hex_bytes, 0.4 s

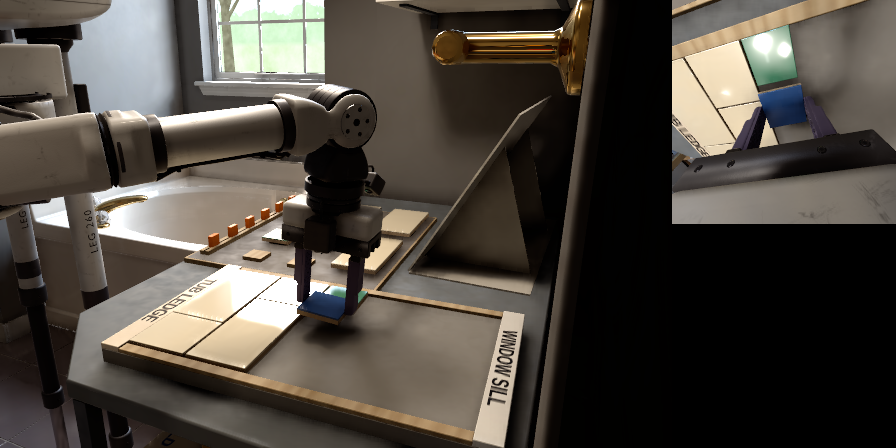R -11 285 598, -7 100 3, 92 8 -39, 55. Base. Camera 339, 0 30 95, 100 0 0

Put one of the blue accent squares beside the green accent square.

8007FF82B800800800984800800800
